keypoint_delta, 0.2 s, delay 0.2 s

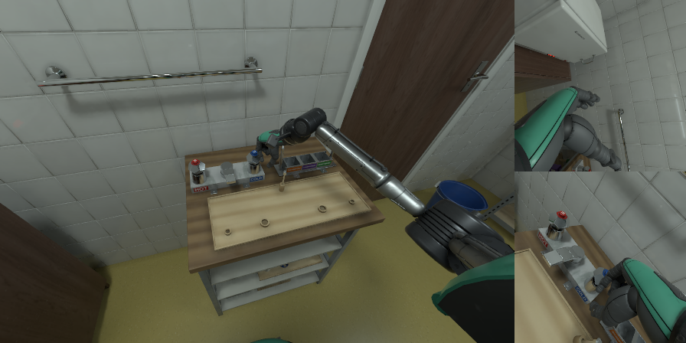R 37 421 493, -7 100 3, -65 -7 76, 9, tips 15 29 123, 16 62 124, 6 44 73, -10 40 65, -21 39 59. L -509 110 -18, 25 -17 95, 86 -41 -30, 96, tips 15 12 123, 21 -106 124, 4 -106 125, -13 -107 122, -28 -104 102. Base. Head -16 38. Camera 551, 2 69 73, 100 -3 0

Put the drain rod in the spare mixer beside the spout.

R537495490510500490512501506t500497502i499507501m500500501r500500501l500500501 L500500500 B500500500 E500500
